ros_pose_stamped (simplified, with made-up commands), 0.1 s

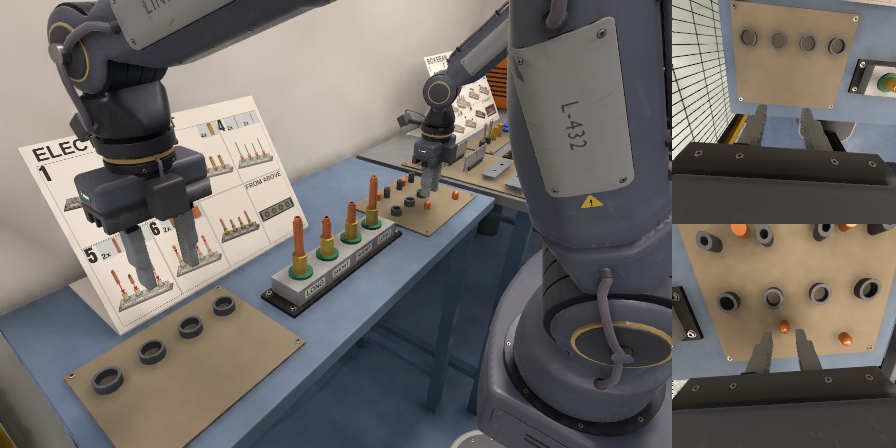R 443 -216 52, 0 0 -100, 0 -100 0, 28. L 448 411 184, 0 0 -100, 0 -100 0, 42. Base. Camera 73 574 448, 55 -67 -50, -77 -64 0
right_pose: {position: {x: 0.4427, y: -0.2162, z: 0.0520}, orientation: {x: -1.000, y: 0.000, z: -0.001, w: 0.000}}
right_gripper: {position: 0.0281}
left_pose: {position: {x: 0.4482, y: 0.4110, z: 0.1842}, orientation: {x: 1.000, y: 0.001, z: -0.002, w: 0.000}}
left_gripper: {position: 0.0416}
base: {forward: 0.0000, left: 0.0000, turn_left: 0.000}

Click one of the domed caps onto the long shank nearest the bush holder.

right_pose: {position: {x: 0.4426, y: -0.2158, z: 0.0354}, orientation: {x: -1.000, y: 0.000, z: -0.001, w: 0.000}}
left_pose: {position: {x: 0.4485, y: 0.4109, z: 0.1841}, orientation: {x: 1.000, y: 0.001, z: -0.002, w: 0.000}}
base: {forward: 0.0000, left: 0.0001, turn_left: 0.000}
